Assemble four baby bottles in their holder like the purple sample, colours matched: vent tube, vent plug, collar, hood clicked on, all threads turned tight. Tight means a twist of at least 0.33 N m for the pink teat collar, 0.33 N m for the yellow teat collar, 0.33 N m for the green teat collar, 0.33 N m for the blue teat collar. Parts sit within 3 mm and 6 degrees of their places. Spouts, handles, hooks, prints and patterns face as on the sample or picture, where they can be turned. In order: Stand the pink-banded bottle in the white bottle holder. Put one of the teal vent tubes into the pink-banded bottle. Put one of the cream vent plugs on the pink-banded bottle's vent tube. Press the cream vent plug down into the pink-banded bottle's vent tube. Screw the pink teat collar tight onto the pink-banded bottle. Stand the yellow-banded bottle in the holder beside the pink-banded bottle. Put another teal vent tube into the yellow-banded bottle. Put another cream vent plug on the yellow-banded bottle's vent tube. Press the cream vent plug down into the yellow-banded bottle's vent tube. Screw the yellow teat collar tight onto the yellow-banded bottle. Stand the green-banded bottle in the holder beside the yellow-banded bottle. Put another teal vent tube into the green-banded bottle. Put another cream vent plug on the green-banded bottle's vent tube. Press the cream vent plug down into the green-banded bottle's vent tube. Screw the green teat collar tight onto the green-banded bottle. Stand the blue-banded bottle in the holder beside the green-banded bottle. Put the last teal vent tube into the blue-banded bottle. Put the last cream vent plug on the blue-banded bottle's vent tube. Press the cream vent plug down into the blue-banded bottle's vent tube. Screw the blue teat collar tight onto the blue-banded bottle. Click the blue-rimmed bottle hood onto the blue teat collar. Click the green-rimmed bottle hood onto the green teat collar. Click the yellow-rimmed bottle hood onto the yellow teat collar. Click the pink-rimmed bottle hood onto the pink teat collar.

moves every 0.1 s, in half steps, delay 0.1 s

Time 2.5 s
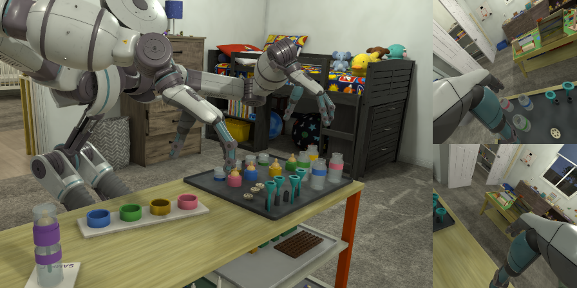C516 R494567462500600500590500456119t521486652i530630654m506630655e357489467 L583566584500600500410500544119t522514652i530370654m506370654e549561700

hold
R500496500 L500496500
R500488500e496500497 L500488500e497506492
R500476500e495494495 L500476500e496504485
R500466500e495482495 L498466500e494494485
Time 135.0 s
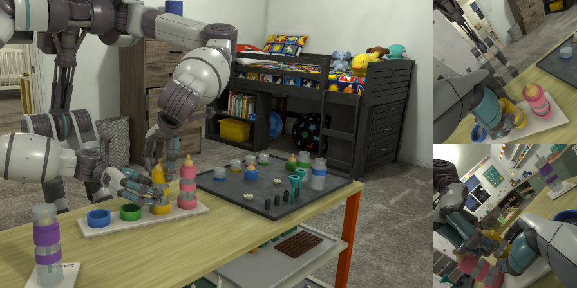C516 R461610507596526505505500400042t523526653i529588654m506589654e304569502 L465593510499600500550500413037t527472653i530415655m505414654e503506584

R500500500500500500500 L500500500500490500500t493465488m502511496
hold
hold
R502500500
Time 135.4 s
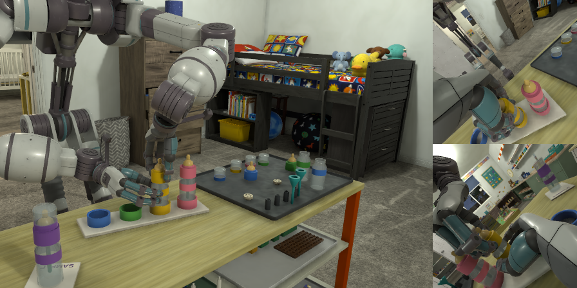C516 R461610507596526504504501400042t522526653i529588654m506588654e305569502 L465594510499600499550500413037t525472653i530415655m505413654e503506585

Lt495466489m501513496
Rt500528493i500483496m500492498 Lt496474493i499518495m501510497
Rt500510498i500494499m500497499 Lt498491498i500506499m500503499
R502500500t500499500i500501500m500501500 Lt500501500i500499500m500499500
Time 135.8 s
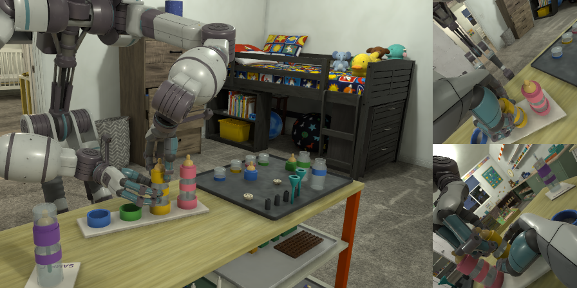C516 R460610507596526504504501400042t522526653i529588654m506588654e304569502 L465593510499600499550500413037t525472653i530415655m505413654e503506585

L500500500500500500500
Ri500501500m500501500 Lt499500500m500499500
Rt499500500m500501500 Lt499500500i500500499m500499500
Rt500498500i500502500m500503500 L500498500500500500500t499502500i500498500m500497500
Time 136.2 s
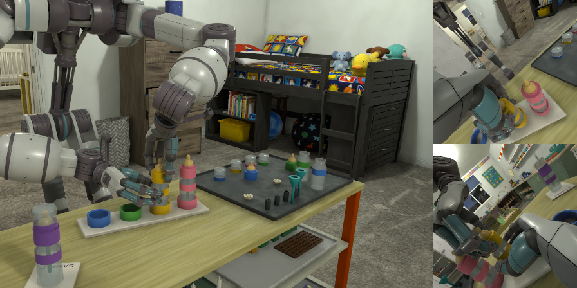C516 R461610507596526505505500400046t522523654i529590654m506590654e304569502 L465593510499600499550500414041t526474653i530413655m505412654e503506585

Rt499493499i500507500m500508500 L500482500t498506500i500492500m501493500
R498500500t499490499i500512500m500511500 L500460500500500498500t496510500i500488500m501491500
R486496500t499490500i500512500m500512501 L502432500500498498500t497510500i500488500m501489500e512458504
R470492500i500508500 L507414505502496500500t498507500i500492500m500492500e517450511
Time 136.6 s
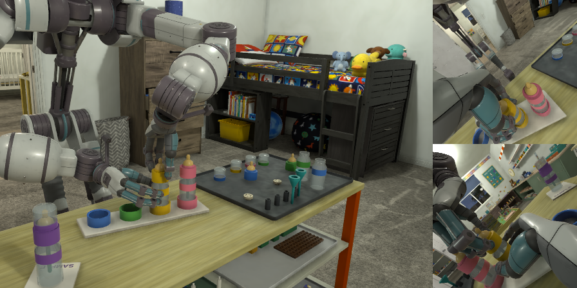C516 R460609507596526505505500400063t521516653i530599654m506599654e303568502 L465588510500600499550499414057t523481653i530404655m506403655e505502585

R448488494i500503500 L524416516502484500500m500496500e528456530
R431486490m500501500 L541434526500472500500t499501500e539468550
R418486482m500499500 L546458529500464500500e542480559
R413488473m500499500 L545474527500462502500e538490560
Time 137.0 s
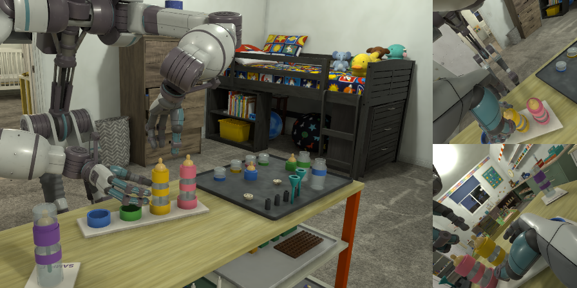C516 R450607506596526505505500400073t521511653i530604654m506605655e295563500 L469573513501600500559499420068t522486653i530398655m506398655e510495591

R412492467500498500500 L541486526502460502500e534498560
R412490465 L541488524500460500500e532498559
R416494469 L541494526500462500500e530500561
R427492475 L543496526500462502500e528500561
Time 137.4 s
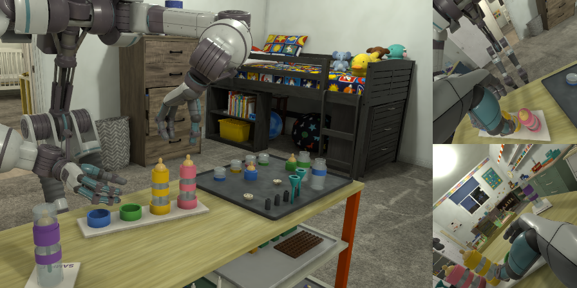C516 R429605499596527506506500400073t521511653i530604654m506604655e277546497 L479569519501600500582499443068t521486653i530398655m506398655e519493607

R446494480 L543498526500460502500e527500565
R464498487 L543504526500460500500e525502564
R483500493500500498500 L543504526500462500500e523502564
L541502526500462500500e521502564
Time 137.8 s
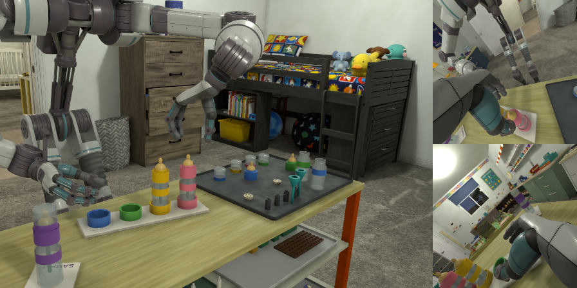C516 R419603495596526506506500400073t521511653i530604654m506604655e271538496 L488568525501600500595499469068t521486653i530398655m506398655e524493621

L541504526500460502500e519502565
L541506524500460502500
L543506526500462500500
L540510528500462500500
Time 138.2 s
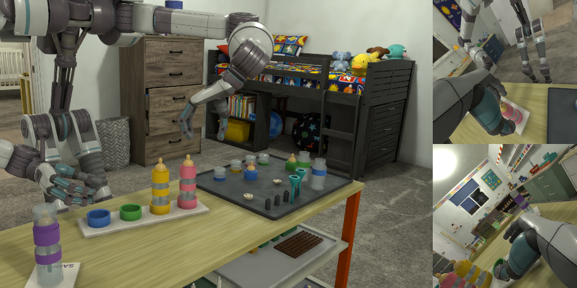C516 R419603495596526506506500400073t521511653i530604654m506604655e271539496 L496569529500600500600500494068t521486653i530398655m506398655e527493631

L541508526498460500500
L541508526498460500500e509496564
L541508526500462500500e507492560
L541508524500462500500e505496559
